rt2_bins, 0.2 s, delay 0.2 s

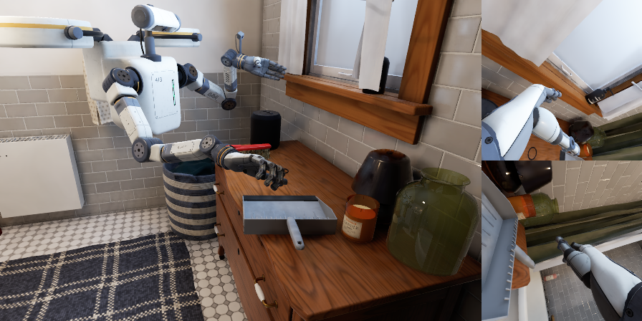R 690 -324 133, 56 -61 -56, 81 25 53, 0, tips 64 96 80, 23 81 105, 5 85 111, -14 78 106, -32 69 92. L 448 248 382, 79 -59 -15, -57 -81 16, 96, tips 15 12 123, 21 -106 124, 4 -106 125, -13 -107 122, -28 -104 102. Camera 943 -883 470, -45 81 -37, 87 49 1

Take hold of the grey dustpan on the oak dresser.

0 124 135 111 164 141 104 255 128 128 128 128 128 128 128 128 128 128 128 128 128 128 128 128 128 128 128 128 128 0 128 128 128 128 128 128 128 128 128 128 128 128 128 128 128
